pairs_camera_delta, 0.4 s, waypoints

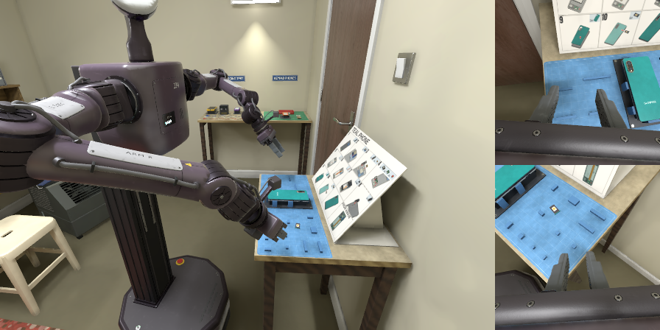R 82 179 635, 51 50 70, 65 31 -70, 23. L 146 -57 1044, 63 76 15, -29 41 -87, 50. Base. Camera 535, -2 -91 -42

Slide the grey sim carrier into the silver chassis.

R: position x=+42 y=-4 z=+66 rotation rx=-0.4 ry=-15.4 rz=-7.4 | L: position x=-5 y=-45 z=+59 rotation rx=+0.0 ry=+4.1 rz=+1.9 | base forward=+0 left=+0 turn_left=+0.0
